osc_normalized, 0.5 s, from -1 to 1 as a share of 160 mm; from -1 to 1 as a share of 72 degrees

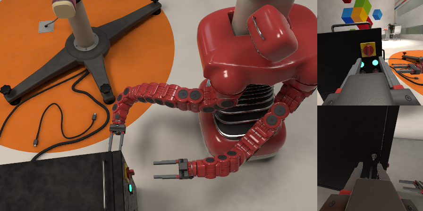R 204 -730 318, 98 -18 0, 18 98 1, 42. L 402 -526 512, -9 -100 0, -100 9 0, 50. Camera 836 -503 1867, -49 1 -87, 11 99 -5

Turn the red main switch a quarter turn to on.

done
